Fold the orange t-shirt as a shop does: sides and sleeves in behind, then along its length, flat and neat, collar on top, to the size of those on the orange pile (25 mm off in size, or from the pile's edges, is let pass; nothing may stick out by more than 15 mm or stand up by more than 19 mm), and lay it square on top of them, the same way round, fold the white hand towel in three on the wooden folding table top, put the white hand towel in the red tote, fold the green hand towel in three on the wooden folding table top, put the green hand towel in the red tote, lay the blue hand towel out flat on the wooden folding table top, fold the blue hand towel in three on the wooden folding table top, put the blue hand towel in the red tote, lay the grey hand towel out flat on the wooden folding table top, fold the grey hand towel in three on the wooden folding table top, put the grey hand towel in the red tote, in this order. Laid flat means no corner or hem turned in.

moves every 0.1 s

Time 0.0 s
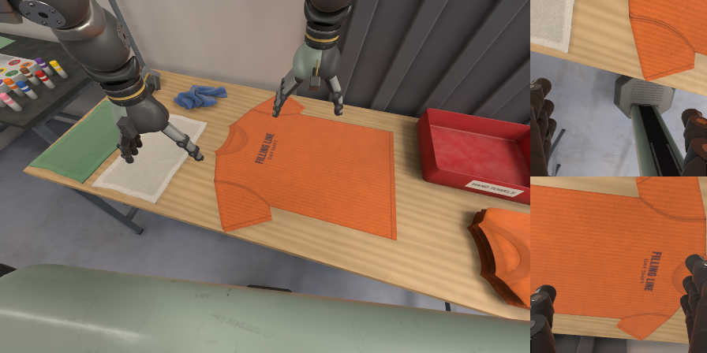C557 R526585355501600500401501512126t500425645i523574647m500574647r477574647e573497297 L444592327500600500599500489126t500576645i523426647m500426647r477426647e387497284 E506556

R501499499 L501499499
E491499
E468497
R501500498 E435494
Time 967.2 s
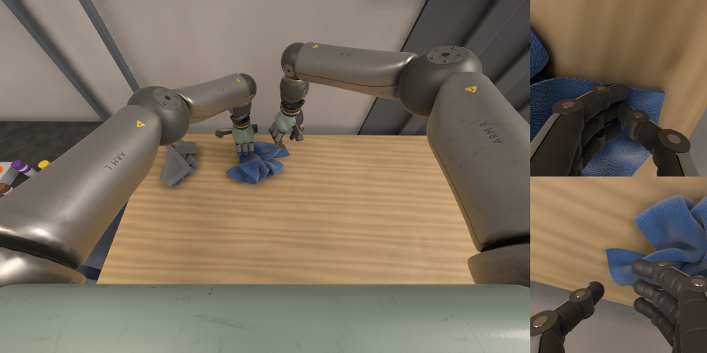C558 R520646383500599512407505464029t500476645i523522646m500523646r477523647e566550322 L480667389500600505486495599000t500507647i523500646m500494649r477497646e454564320 E500557

Lt500489495i500503498m500509496r500501499
Lt500486493i500505498m500511495r500503498
Lt500486493
hold
hold
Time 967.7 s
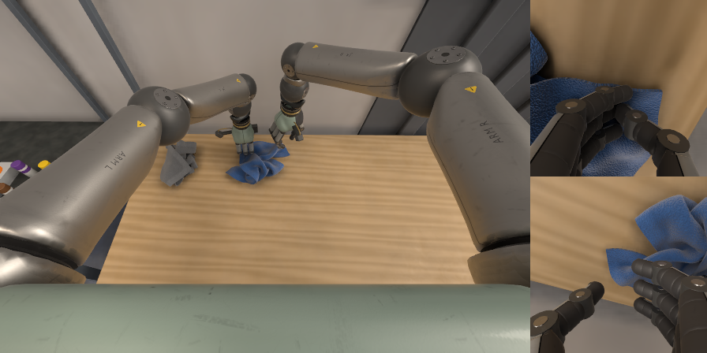C558 R520646383500599512407505464029t500476645i523522646m500523646r477523647e565550321 L480667389500600505486495599000t500505646i523504644m500493649r477499644e454565320 E500557

L498502497r500502500
hold
hold
hold
hold
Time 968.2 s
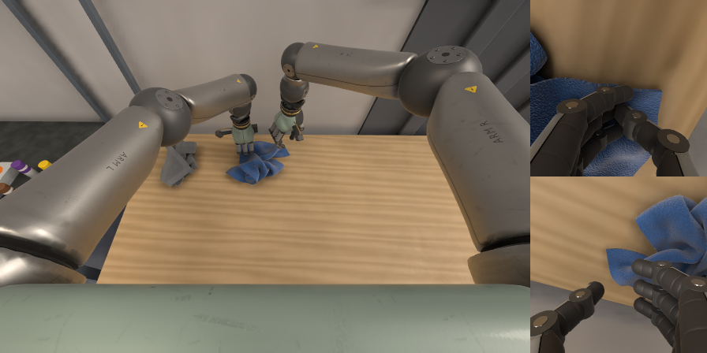C558 R520646383500599512407505464029t500476645i523522646m500523646r477523647e565550322 L480667389500600505486495599000t500504645i523505644m500492649r477500645e455565320 E500557

hold
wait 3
L497499496
L495497495
L492494494
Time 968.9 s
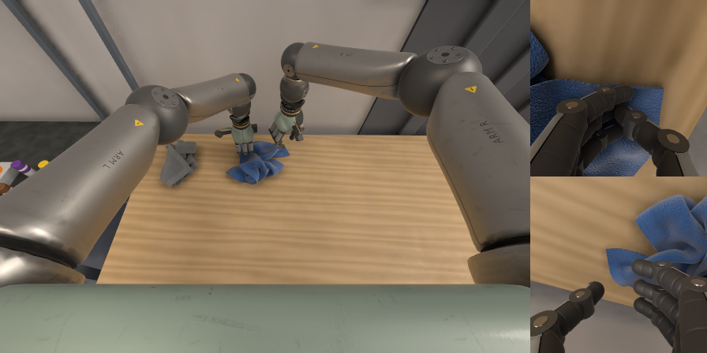C558 R520646383500599512407504464029t500476645i523522646m500523646r477523647e565550321 L480667388500600505486495599000t500504645i523505644m500492649r477500645e453564320 E500557

L491490493
L490490494
L490492494
L489494493
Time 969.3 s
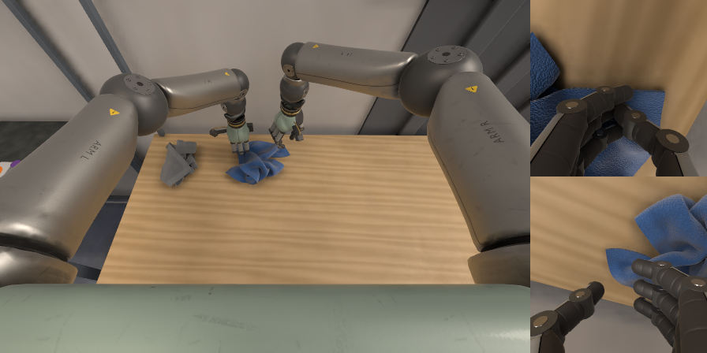C558 R520646383500599512407505464029t500476645i523522646m500523646r477523647e566550321 L476664386500600505485495599000t500504645i523505644m500492649r477501644e445559322 E500557

L488494494
L488494494
L489494494
L491495495
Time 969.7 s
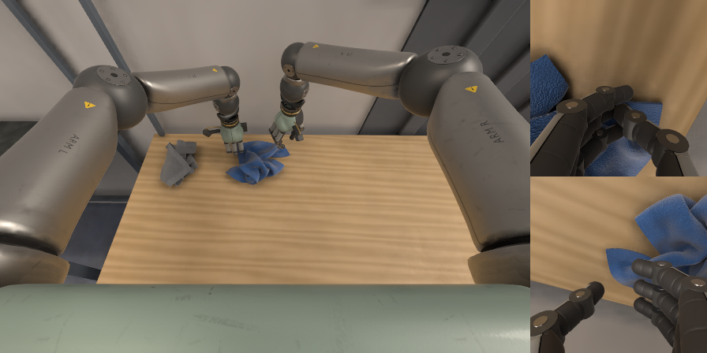C558 R520646383500599512407505464029t500476645i523522646m500523646r477523647e566550321 L471662384500600505485495599000t500504645i523505644m500492649r477501644e437557322 E500557

L494496496t500502499i500491502m500504497r500494502
L497497497t500503499m500504497
Li500493502m500504498
Lt500498499i500498501m500504499r500499501
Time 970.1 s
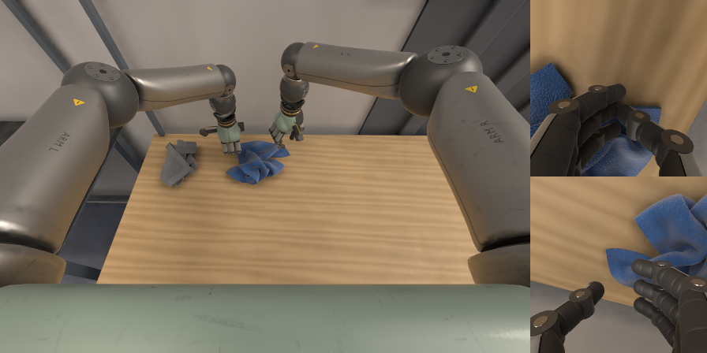C558 R520646383500599512407505464029t500476645i523522646m500523646r477523647e566550321 L469661384500600505485495599000t500507645i523497646m500492648r477496646e435555322 E500557

Lt500496499i500501500m500504499r500501500
hold
L501498500t500503499i500495500m500498499r500495500
L503495501t500514500i500484501m500489499r500485501
L504493502t500519500i500479500m500486499r500484500
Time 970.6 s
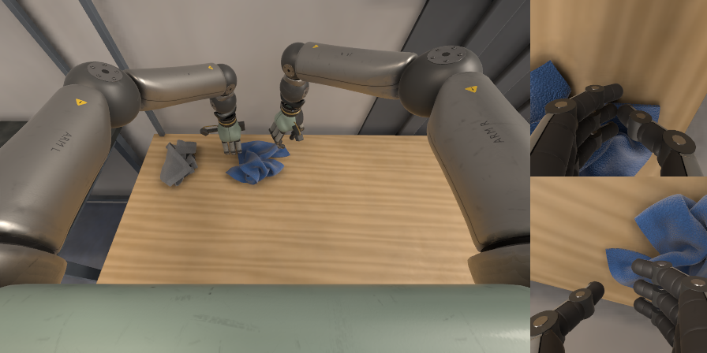C558 R520646383500599512407505464029t500476645i523522646m500523646r477523647e566550321 L470660384500600505485495599000t500508645i523495646m500491647r477494646e436555322 E500557

L505491502t500519500i500483500m500483499r500483500
L506491503i500489500m500489500r500488500
L507490504t500506500m500494500
L506490503r500497500
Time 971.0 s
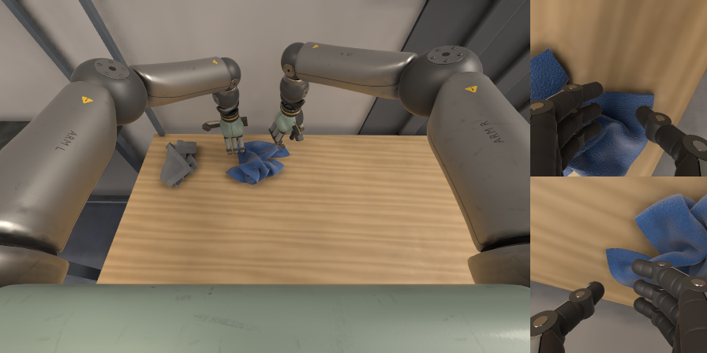C558 R520646383500599512407505464029t500476645i523522646m500523646r477523647e566550321 L472656386500600505485495599035t500527645i523475647m500474647r477474647e439554322 E500557

L506490503500500499500t500501500
L507492504
L508494504
L507496502
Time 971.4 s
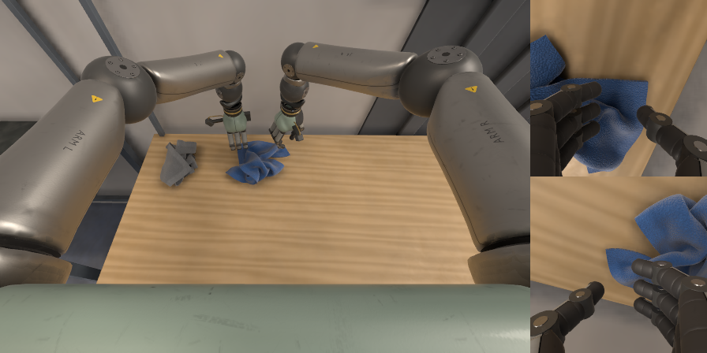C558 R520646383500599512407505464029t500476645i523522646m500523646r477523647e566550321 L476653389501600505485495599037t500528645i523474647m500474647r477474647e444554322 E500557

L505497501
hold
hold
hold
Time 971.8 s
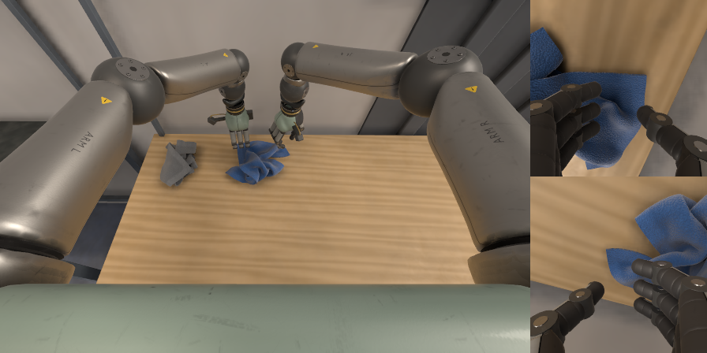C558 R520646383500599512407505464029t500476645i523522646m500523646r477523647e566550321 L477653390501600505485495599037t500528645i523474647m500474647r477474647e446554322 E500557

hold
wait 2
L500498498
R500498499e497503501 Le505507500
Re498505500 Le504508501
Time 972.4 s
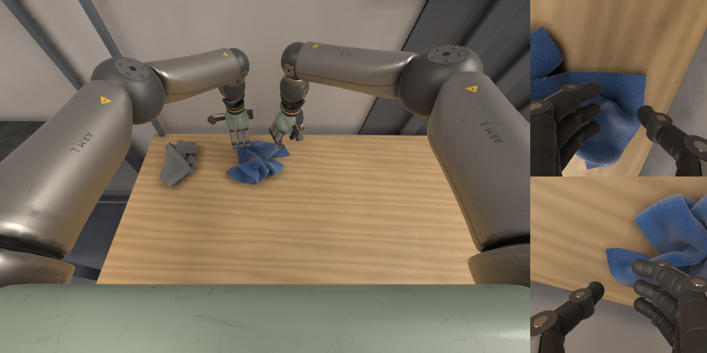C558 R520646383500599512407505464029t500476645i523522646m500523646r477523647e566550321 L477652390501600505485495599037t500528645i523474647m500474647r477474647e446554322 E500557

Re498506500 Le503507501
Re498505500 Le503506501
Re498506500 Le503507500
Re498506499 Le504506500
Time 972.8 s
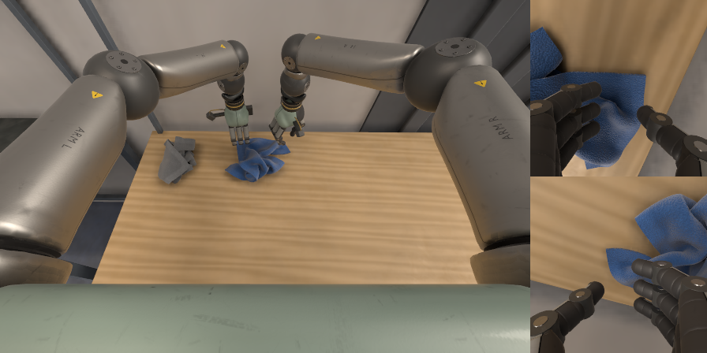C558 R520641383500599512407505464029t500476645i523522646m500523646r477523647e567547321 L477648390501600505485495599037t500528645i523474647m500474647r477474647e445551322 E500557

Le504506500
Re497504499 Le505505500
Re497503499 Le505504500
Re497504499 Le505504500
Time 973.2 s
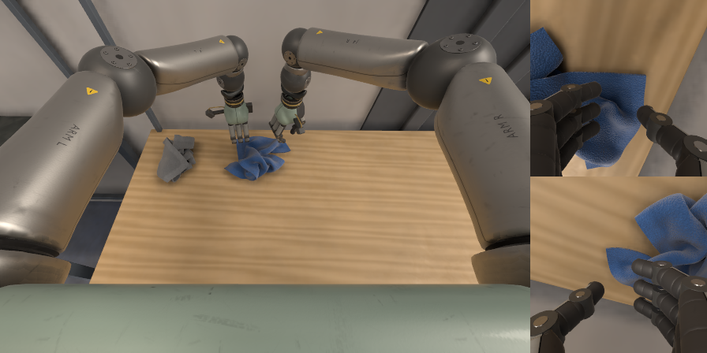C558 R520638383500599512407504464029t500476645i523522646m500523646r477523647e567546321 L477645390501600505485495599037t500528645i523474647m500474647r477474647e445550322 E500557

Re497504499 Le505505500
Re497503499 Le505505500
Re497503499 Le505505500
Re497504499 Le505505500
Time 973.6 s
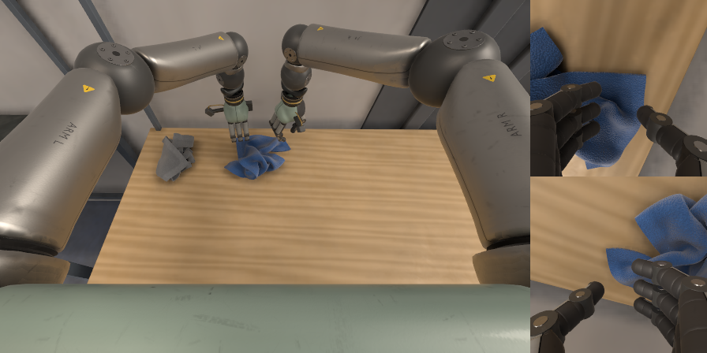C558 R520637383500599512407505464029t500476645i523522646m500523646r477523647e567545321 L477643390501600505485495599037t500528645i523474647m500474647r477474647e444549322 E500557

Re497504499 Le505504500
Re497503499 Le505504500
Re496503499 Le505505500
Re496505499 Le505504499
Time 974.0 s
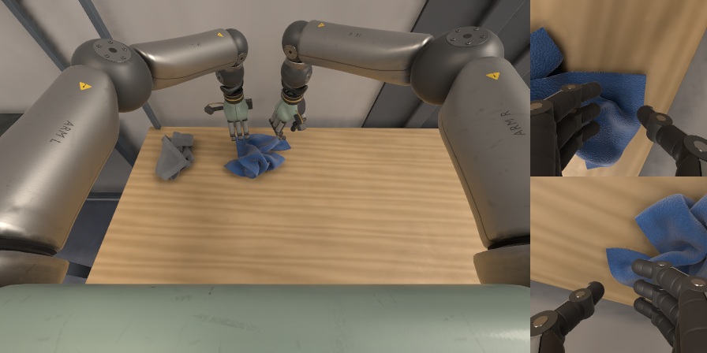C558 R520635383500599512407505464029t500476645i523522646m500523646r477523647e567544321 L477642390501600505485495599037t500528645i523474647m500474647r477474647e444547322 E500557

Re497505499 Le505504499
Re497507499 Le504508499
hold
hold
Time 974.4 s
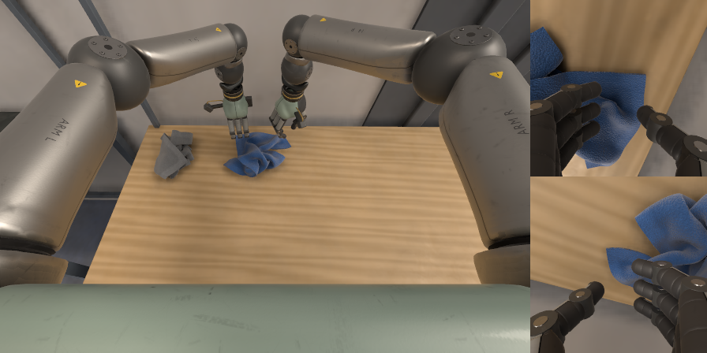C558 R520633383500599512407505464029t500476645i523522646m500523646r477523647e567544321 L477640390501600505485495599037t500528645i523474647m500474647r477474647e443547322 E500557

hold
hold
Re495500500 Le506500499
hold
hold
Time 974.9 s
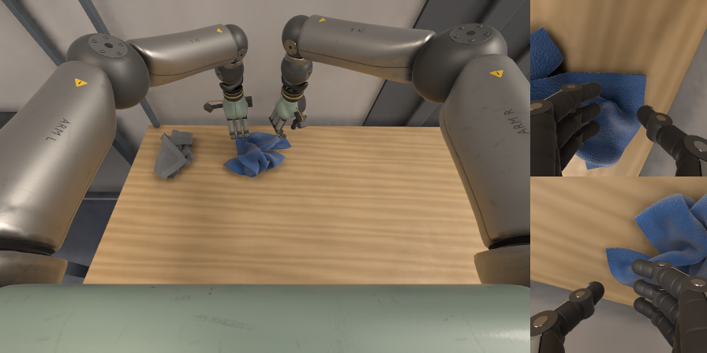C558 R520633383500599512407505464029t500476645i523522646m500523646r477523647e567543321 L477640390501600505485495599037t500528645i523474647m500474647r477474647e443546322 E500557

Re496502499 L499499498500500500500e506504499
Re497506499 Le504507499
R500499498e497510499 Le503511499
Re497510499 L500498498e504511499
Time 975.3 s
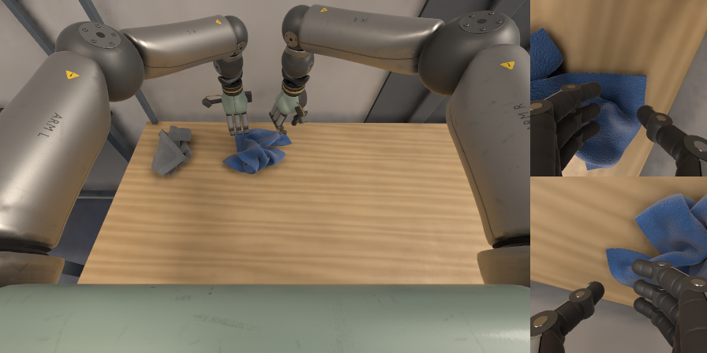C558 R520627383500599512407505464029t500476645i523522646m500523646r477523647e568539321 L477634390501600505485495599037t500528645i523474647m500474647r477474647e443542322 E500557

R500499499 L500499498
hold
Re496503501 Le506504500
hold
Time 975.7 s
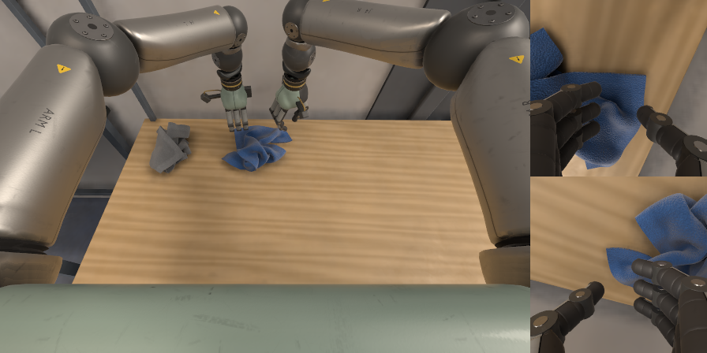C558 R520624383500599512407505464029t500476645i523522646m500523646r477523647e568537320 L477631390501600505485495599037t500528645i523474647m500474647r477474647e443540322 E500557

R500500498
hold
hold
L498502498
L496504499499500499500
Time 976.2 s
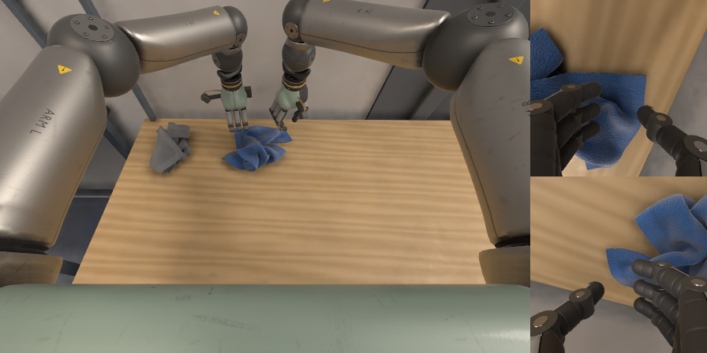C558 R520624383500599512407505464029t500476645i523522646m500523646r477523647e568537320 L477631390501600505485495599037t500528645i523474647m500474647r477474647e442540322 E500557

L494507500499499498500
L493509500499499498500
L493511499499500497500
L493510500499500497500
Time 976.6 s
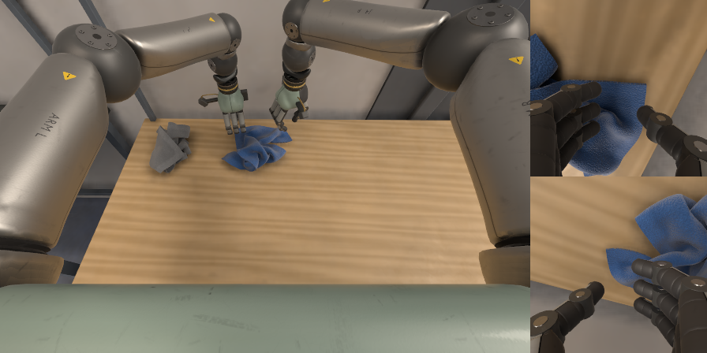C558 R520624383500599512407505464029t500476645i523522646m500523646r477523647e568537320 L475635390503600503485497599037t500528645i523474647m500474647r477474647e441543322 E500557

L492510500499499497500
L493510500499499498500
L495511499
L498511498500500499500
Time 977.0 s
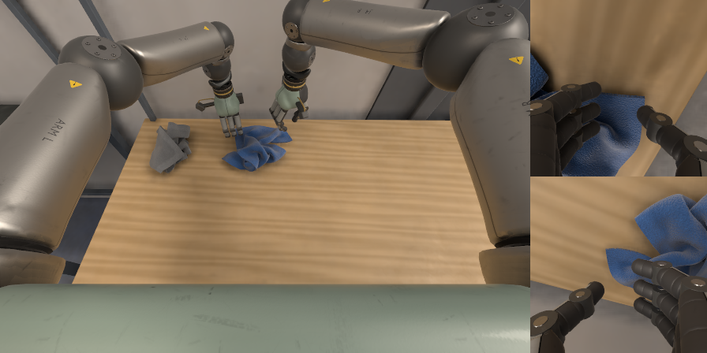C558 R520624383500599512407505464029t500476645i523522646m500523646r477523647e568537320 L472640391507600501484500599037t500528645i523474647m500474647r477474647e441547322 E500557

L500512498
L501511499
L506507498
L510503499
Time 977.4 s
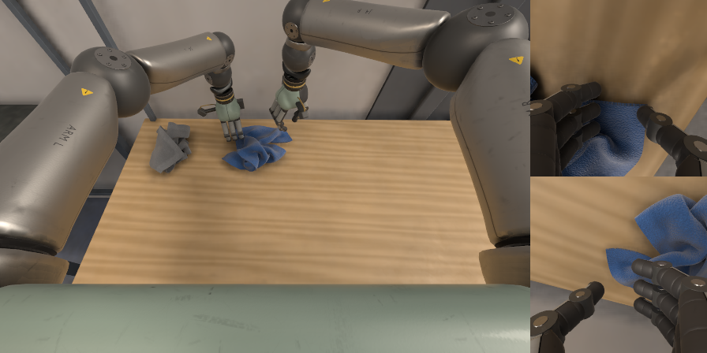C558 R520624383500599512407505464029t500476645i523522646m500523646r477523647e568537320 L473645391508600501484500599037t500528645i523474647m500474647r477474647e442550322 E500557

L510501500
L507500499
L504499498
hold
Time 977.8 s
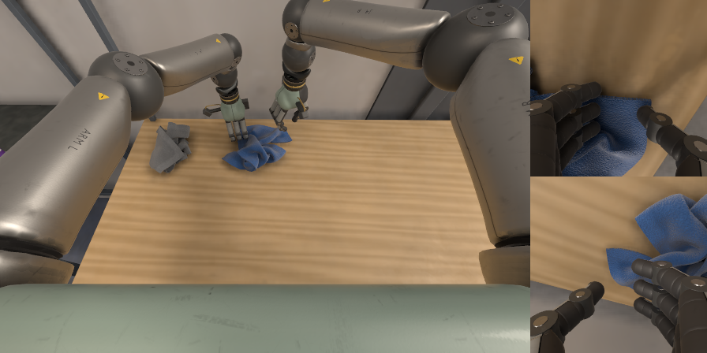C558 R520624383500599512407505464029t500476645i523522646m500523646r477523647e568537320 L476645392508600501484500599037t500528645i523474647m500474647r477474647e447552322 E500557

hold
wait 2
L499500497
L499500496
hold
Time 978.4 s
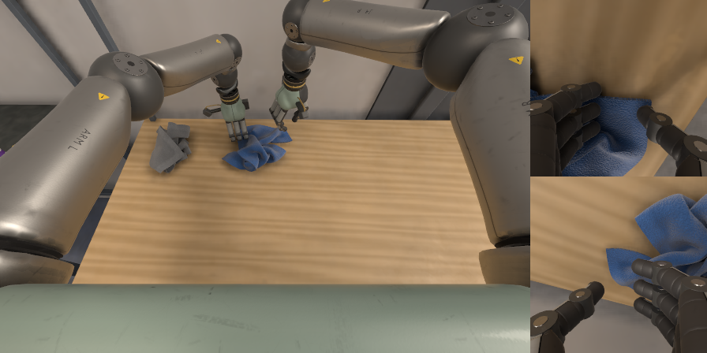C558 R520624383500599512407505464029t500476645i523522646m500523646r477523647e568537320 L476646392508600501484500599037t500528645i523474647m500474647r477474647e447552322 E500557

hold
hold
hold
L499501497
hold
